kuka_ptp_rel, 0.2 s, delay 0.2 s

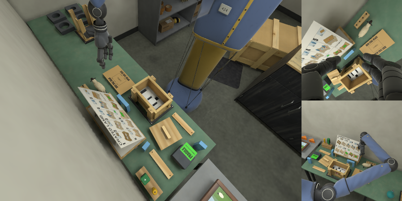R joints 126 67 -123 106 -75 7 -74, 745 -535 431, 23 4 -97, -91 -35 -23, 62, tips 0 -43 176, 15 42 178, -15 42 178. Torso joints 862. Base. Camera 1121 -85 1059, -40 -15 -90, -47 88 6

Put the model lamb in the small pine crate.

PTP_REL {A1 -5.01, A2 -1.90, A3 -0.42, A4 -6.93, A5 0.49, A6 1.90, A7 3.79}
GRIP(62.0)
